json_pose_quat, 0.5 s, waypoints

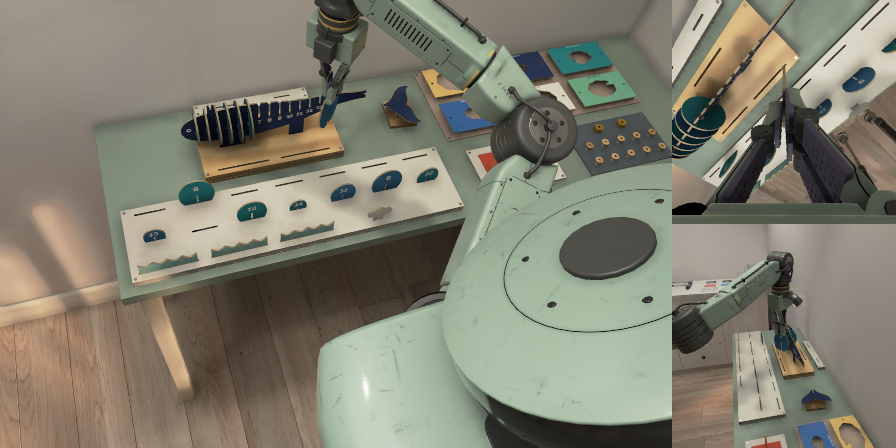R 750 -35 186, -1 -1 -100, -74 -68 1, 2. Base. Camera 48 266 971, 47 -24 -85, -31 -94 9
{"arm": {"position": [0.750, -0.035, 0.186], "rotation": [0.004, 0.916, -0.402, -0.003], "gripper": 0.002}, "base": [0.000, 0.000, 0.000]}

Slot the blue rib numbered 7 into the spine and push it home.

{"arm": {"position": [0.796, 0.048, 0.223], "rotation": [0.004, 0.992, -0.125, 0.000], "gripper": 0.000}}
